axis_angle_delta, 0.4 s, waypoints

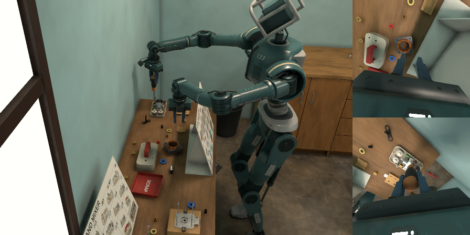R 612 -329 206, 0 -2 -100, 65 -76 1, 31. L 497 56 182, 0 -1 -100, -100 -1 0, 30. Base. Camera 655 1619 1275, -8 -82 -56, -100 8 2

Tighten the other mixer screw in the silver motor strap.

right position: 0.3 -0.1 0.4; rotation: 0.01 0.02 1.00 42.8; gripper: 0.0
left position: 0.0 0.0 0.0
base: 0.0 0.0 0.0
